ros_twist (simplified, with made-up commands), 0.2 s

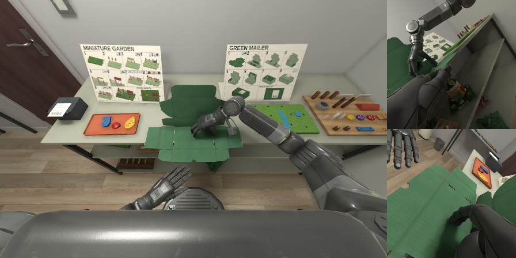R 414 -55 816, 2 1 -100, -1 100 1, 83, tips 15 -2 124, 23 96 125, 6 96 125, -10 40 66, -21 39 60. L 172 75 748, 32 -36 -88, -59 65 -48, 28, tips 55 -104 74, 26 -142 100, 4 -151 105, -17 -145 97, -40 -123 85. Base. Head 0 55. Camera 73 -1 1382, 55 0 -84, 0 -100 0

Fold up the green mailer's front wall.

right_twist: {linear: {x: 0.000, y: 0.000, z: 0.000}, angular: {x: 0.00, y: 0.00, z: 0.00}}
right_gripper: {position: 0.092}
right_thumb: {thumb_x: 0.000, thumb_y: 0.000, thumb_z: 0.000}
right_index: {index_x: 0.000, index_y: 0.000, index_z: 0.000}
right_middle: {middle_x: 0.000, middle_y: 0.000, middle_z: 0.000}
right_ring: {ring_x: 0.000, ring_y: 0.000, ring_z: 0.000}
right_little: {little_x: 0.000, little_y: 0.000, little_z: 0.000}
left_twist: {linear: {x: 0.006, y: -0.052, z: -0.045}, angular: {x: 0.00, y: 0.00, z: 0.00}}
left_gripper: {position: 0.028}
left_thumb: {thumb_x: 0.000, thumb_y: 0.000, thumb_z: 0.000}
left_index: {index_x: 0.000, index_y: 0.000, index_z: 0.000}
left_middle: {middle_x: 0.000, middle_y: 0.000, middle_z: 0.000}
left_ring: {ring_x: 0.000, ring_y: 0.000, ring_z: 0.000}
left_little: {little_x: 0.000, little_y: 0.000, little_z: 0.000}
cmd_vel: {linear: {x: 0.000, y: 0.000}, angular: {z: 0.00}}
head: {pan: 0.00, tilt: 0.00}
